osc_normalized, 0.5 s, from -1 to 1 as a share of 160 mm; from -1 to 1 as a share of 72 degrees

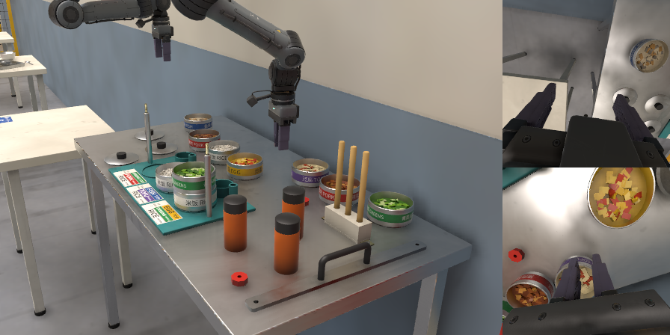R 352 -474 114, 0 0 -100, 16 99 0, 22. L 257 296 259, 0 0 -100, 0 -100 0, 94. Base. Camera -343 -1613 583, 43 82 -38, 89 -46 0

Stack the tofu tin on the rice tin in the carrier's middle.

[0.367, 0.041, -0.134, 0.000, 0.003, 0.157, 0.53, 0.000, 0.000, 0.000, 0.000, 0.000, 0.000, -1.00, 0.000, 0.000, 0.000]
